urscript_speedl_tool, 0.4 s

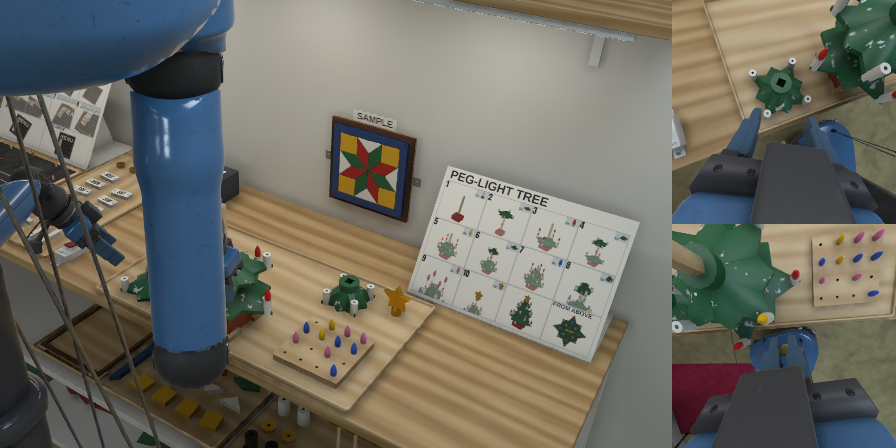R -177 819 1085, 13 96 25, 90 0 -45, 12. L -435 848 1264, 52 81 28, 47 0 -88, 62. Base. Camera 989, 2 52 85, 100 -4 0

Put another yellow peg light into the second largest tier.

speedl(in_tool([0.074, -0.204, -0.056, 0.02, 0.00, -0.09]), a=5) # right
rq_move(255) # right
speedl(in_tool([0.000, 0.000, 0.000, 0.00, 0.00, 0.00]), a=5) # left
rq_move(86) # left
set_base([0.000, 0.000, 0.000])
